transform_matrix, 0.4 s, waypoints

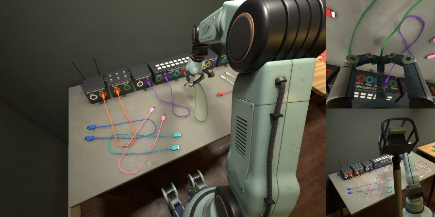R 475 -178 112, 1 -1 -100, 26 96 0, 1, tips 0 -8 134, 7 4 133, -7 5 135. Base. Camera 49 180 589, 56 -25 -79, -41 -91 0
matrix: -0.964 0.264 0.008 0.475 0.264 0.964 -0.007 -0.178 -0.009 -0.005 -1.000 0.112; gripper: 0.001; thumb: 0.000 -0.008 0.134; index: 0.007 0.004 0.133; middle: -0.007 0.005 0.135
base: 0.000 0.000 0.000

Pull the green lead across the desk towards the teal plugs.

matrix: -0.965 0.263 0.002 0.416 0.263 0.965 -0.004 -0.162 -0.003 -0.003 -1.000 0.054; gripper: 0.000; thumb: 0.000 0.000 0.129; index: -0.002 -0.002 0.126; middle: 0.003 -0.002 0.126
